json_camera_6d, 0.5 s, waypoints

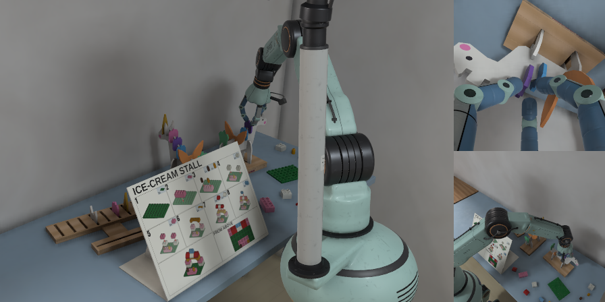R 90 -115 1912, -20 78 60, -74 28 -61, 18, tips 0 -17 146, 15 9 146, -15 9 146. Base. Camera 900, 6 -90 -42
{"arm": {"position": [0.090, -0.115, 1.912], "rotation": [0.644, 0.562, -0.519, -0.739, 0.282, -0.612], "gripper": 0.018, "thumb": [0.000, -0.017, 0.146], "index": [0.015, 0.009, 0.146], "middle": [-0.015, 0.009, 0.146]}, "base": [0.000, 0.000, 0.000]}

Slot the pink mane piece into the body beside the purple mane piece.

{"arm": {"position": [0.046, -0.136, 1.816], "rotation": [0.644, 0.561, -0.520, -0.739, 0.281, -0.612], "gripper": 0.027, "thumb": [0.000, -0.021, 0.146], "index": [0.019, 0.011, 0.146], "middle": [-0.019, 0.011, 0.146]}, "base": [0.000, 0.000, 0.000]}
